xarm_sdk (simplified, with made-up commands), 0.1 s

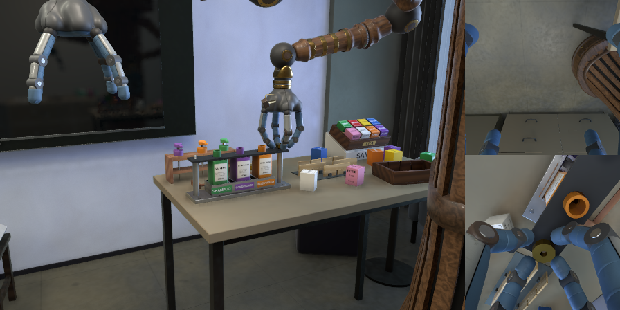R 441 -364 148, 0 0 -100, 62 -78 0, 39, tips 0 -29 179, 29 0 179, 0 30 179, -28 1 179. L 651 265 360, 0 0 -100, 13 -99 0, 195, tips 0 110 179, 110 0 179, 0 -110 179, -110 0 179. Base. Camera -4 834 418, 45 -86 -24, -89 -46 0
right.set_servo_cartesian([441.1, -363.5, 148.4, 179.9, 0.2, 38.6])
right.set_gripper_position(168)
right.move_thumb(0.0, -28.6, 178.6)
right.move_index(29.0, -0.3, 179.0)
right.move_middle(0.4, 29.6, 179.1)
right.move_ring(-28.4, 0.5, 178.8)
left.set_servo_cartesian([651.1, 264.9, 359.5, 179.9, -0.1, 7.4])
left.set_gripper_position(850)
left.move_thumb(0.0, 109.7, 178.9)
left.move_index(109.8, 0.0, 178.8)
left.move_middle(0.0, -109.8, 178.8)
left.move_ring(-109.8, 0.0, 178.8)
base.move(0.0, 0.0, 0.0)

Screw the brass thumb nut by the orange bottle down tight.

right.set_servo_cartesian([441.2, -364.1, 148.4, 180.1, -0.1, 65.7])
right.set_gripper_position(167)
right.move_thumb(0.0, -29.1, 178.4)
right.move_index(29.7, -0.2, 178.4)
right.move_middle(0.4, 30.0, 178.5)
right.move_ring(-29.0, 0.5, 178.5)
left.set_servo_cartesian([650.9, 265.0, 359.6, 179.8, -0.1, 7.4])
base.move(0.1, 0.0, 0.0)
